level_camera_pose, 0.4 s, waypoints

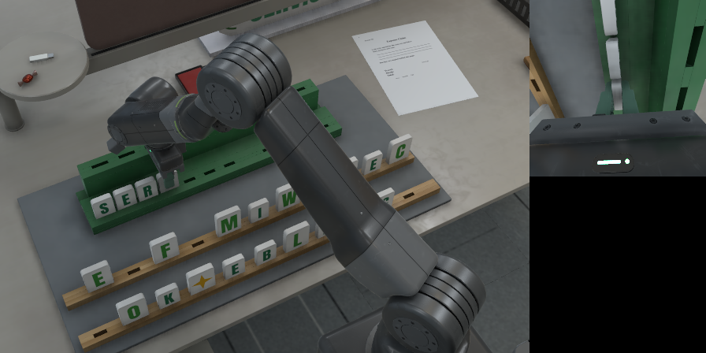R -203 1156 911, 0 100 0, -46 0 89, 11. Base. Camera 1223, 0 78 62, 100 0 0
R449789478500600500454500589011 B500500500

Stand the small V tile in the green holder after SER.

R449789478500600500454500589036 B500499500
